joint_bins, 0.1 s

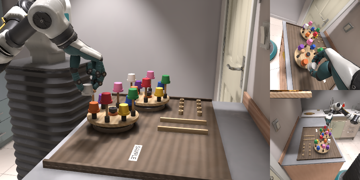R joints 34 59 92 89 -98 -43, 464 -442 160, 1 0 -100, 56 83 0, 24, tips 15 27 124, 24 65 125, 6 66 125, -10 42 58, -22 41 53. Torso joints 365. Base. Camera 866 -1086 350, -36 90 -26, 93 37 0

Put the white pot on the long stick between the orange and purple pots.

125 128 139 136 127 129 24 128 128 128 128 128 128 128 128 128 128 128 128 128 128 128 128 128 128 128
